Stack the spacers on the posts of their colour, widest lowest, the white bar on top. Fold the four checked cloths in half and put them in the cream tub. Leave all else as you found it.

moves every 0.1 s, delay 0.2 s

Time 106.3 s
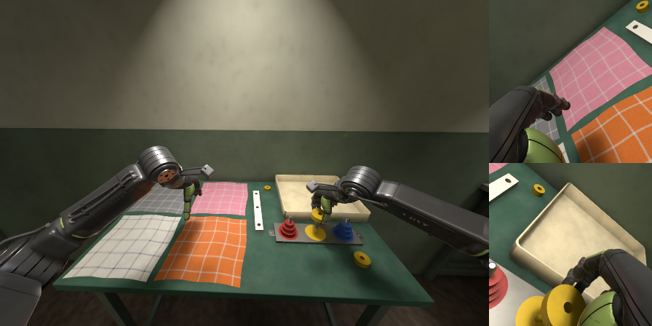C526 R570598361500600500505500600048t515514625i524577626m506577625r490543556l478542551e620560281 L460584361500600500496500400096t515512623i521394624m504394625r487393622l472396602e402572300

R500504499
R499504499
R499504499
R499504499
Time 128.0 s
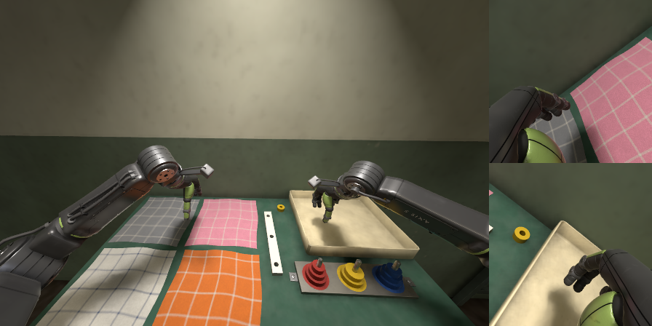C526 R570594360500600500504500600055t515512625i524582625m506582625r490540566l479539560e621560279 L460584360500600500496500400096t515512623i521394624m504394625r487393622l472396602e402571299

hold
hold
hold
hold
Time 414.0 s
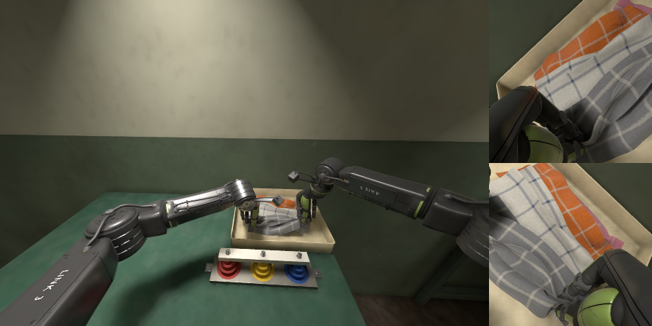C526 R557607365494594466491534594000t518542625i522554627m507553627r488547622l472549610e605549295 L512615371503600494480494402000t516459625i522448626m506452624r487453622l472451609e435567315

L499500499
hold
L499500499
L499500499
hold
L499500499
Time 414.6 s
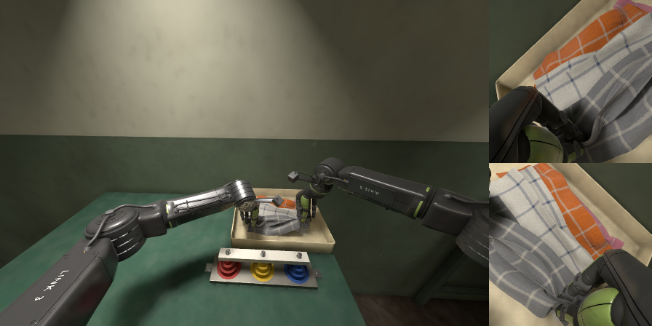C526 R557607365494594466491534594000t518542625i522554627m507553627r488547622l472549610e605549295 L512615371503600493480494402000t516459625i522448626m506452624r487453622l472451609e436567315

L499501498
L499501497
L499500495
L499500494
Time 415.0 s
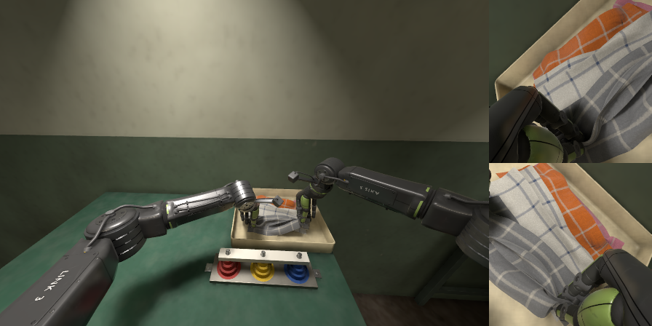C526 R557607365494594466491534594000t518542625i522554627m507553627r488547622l472549610e605549295 L512616370503600493480494402000t516459625i522448626m506452624r487453622l472451609e435567315

L498500493
L498500492
L499500492
L499499492
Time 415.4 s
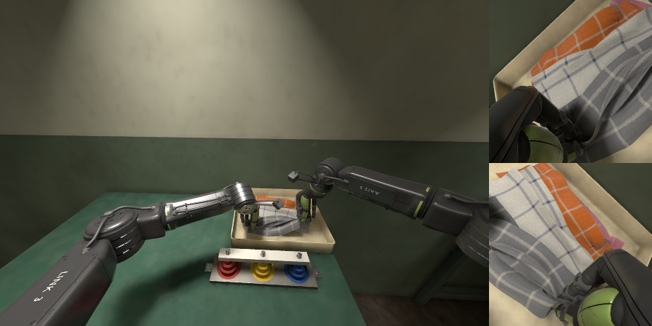C526 R557607365494594466491534594000t518542625i522554627m507553627r488547622l472549610e605549295 L511616368503600494480494402000t516459625i522448626m506452624r487453622l472451609e434568315

L499499492
L499500492
L499500492
L499499492
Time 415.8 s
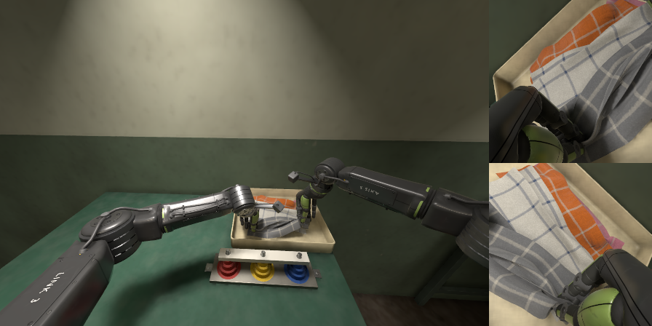C526 R557607365494594466491534594000t518542625i522554627m507553627r488547622l472549610e605549295 L511616365503600494480494402000t516459625i522448626m506452624r487453622l472451609e433568314

L499500493
L499500495
L498499496
hold
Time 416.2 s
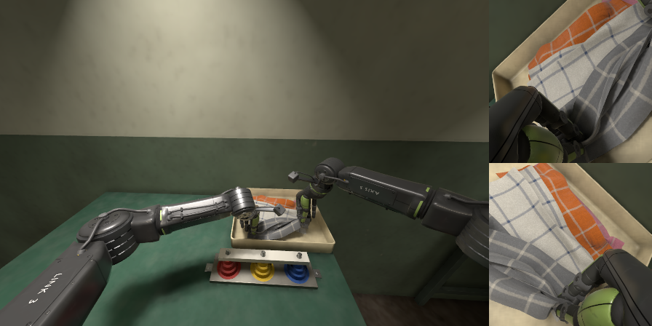C526 R557607365494594466491534594000t518542625i522554627m507553627r488547622l472549610e605549295 L511617362503600494480494402000t516459625i522448626m506452624r487453622l472451609e432568314

L499500499
hold
R500498499500500501500
hold
R500499499500500500500
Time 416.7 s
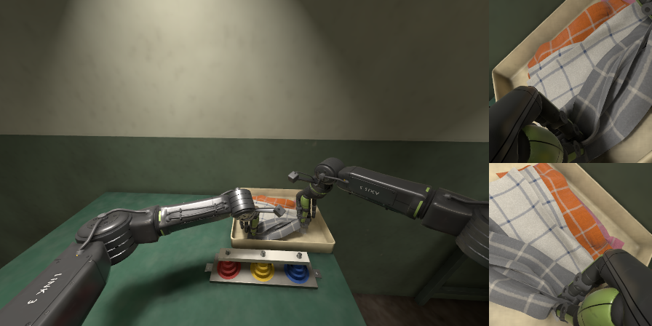C526 R557606365493594466491534594000t518542625i522554627m507553627r488547622l472549610e605549295 L511617362503600494480494402000t516459625i522448626m506452624r487453622l472451609e432569314

hold
R499499499 L499498500501500500500
L499496500503501500500
L499494501504501500500t504463479i497523489m499508496r500498500l500499500
L499494501504500500500t501481490i498507497m499497499r500492500l499493501
